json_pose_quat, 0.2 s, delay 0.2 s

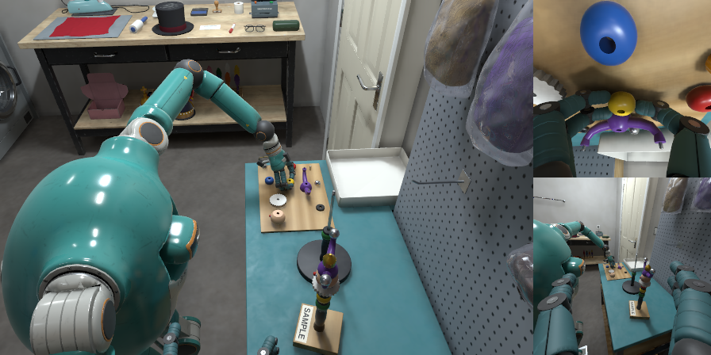R 266 -307 410, 32 95 -7, 94 -31 13, 126, tips 0 -75 146, 12 74 147, -12 74 147. L 461 461 13, 40 -16 -90, 36 93 0, 27, tips 0 23 129, 12 -22 130, -12 -20 130. Base. Camera 323 -564 934, 4 76 -65, 100 -6 -1
{"right": {"position": [0.266, -0.307, 0.410], "rotation": [0.361, -0.566, -0.465, -0.577], "gripper": 0.126, "thumb": [0.000, -0.075, 0.146], "index": [0.012, 0.074, 0.147], "middle": [-0.012, 0.074, 0.147]}, "left": {"position": [0.461, 0.461, 0.013], "rotation": [0.216, 0.179, 0.959, -0.041], "gripper": 0.027, "thumb": [0.000, 0.023, 0.129], "index": [0.012, -0.022, 0.130], "middle": [-0.012, -0.020, 0.130]}, "base": [0.000, 0.000, 0.000]}

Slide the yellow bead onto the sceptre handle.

{"right": {"position": [0.266, -0.306, 0.411]}, "left": {"position": [0.462, 0.459, 0.054], "rotation": [0.217, 0.182, 0.958, -0.040], "gripper": 0.012, "thumb": [0.000, 0.019, 0.128], "index": [0.012, -0.016, 0.129], "middle": [-0.012, -0.017, 0.129]}}
